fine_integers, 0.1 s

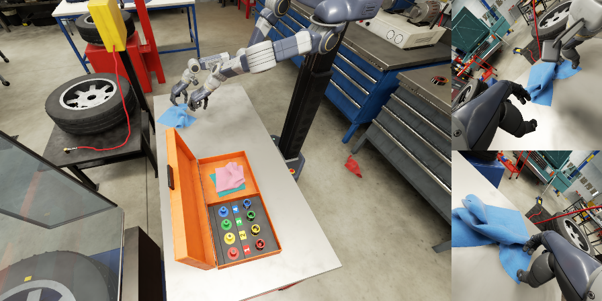R 674 -135 28, 3 0 -100, 99 15 3, 39, tips 15 20 124, 23 74 125, 6 74 125, -10 40 66, -22 39 60. L 580 40 105, 4 -1 -100, -100 9 -4, 41, tips 15 -19 124, 24 -75 125, 7 -75 125, -10 -40 66, -21 -39 60. Base. Camera 660 937 817, -15 -62 -77, -97 25 -1
67384,-13512,2834,20370,23666,272,3930,1464,1993,12427,2347,7410,12520,614,7436,12503,-966,4030,6581,-2155,3884,5969,58028,3977,10485,-21069,22981,-451,4109,1520,-1863,12422,2406,-7469,12518,656,-7476,12504,-993,-4015,6595,-2113,-3885,5953,0,0,0

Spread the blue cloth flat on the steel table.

67423,-13542,2643,21258,22820,371,4720,1464,1493,12427,2346,7760,12522,614,7836,12503,-969,4031,6652,-2138,3882,5978,58032,3985,10477,-21070,22982,-452,4076,1531,-1868,12422,2402,-7428,12514,652,-7435,12498,-999,-3988,6599,-2080,-3888,5953,-2,-4,-2
